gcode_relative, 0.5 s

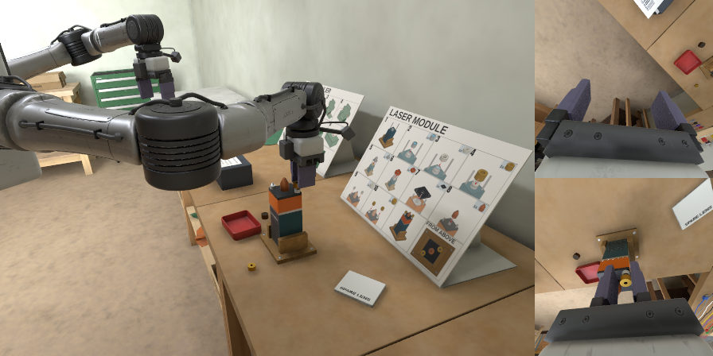R 453 -567 180, 0 0 -100, -50 -86 0, 22. L 441 -80 331, 0 0 -100, 0 -100 0, 94. Base. Camera -128 -963 495, 69 60 -40, 63 -77 -6

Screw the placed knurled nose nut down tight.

T1 G91 G1 X-1.6 Y-3.3 Z-0.3 A0.0 B0.0 C-12.1 S12.0
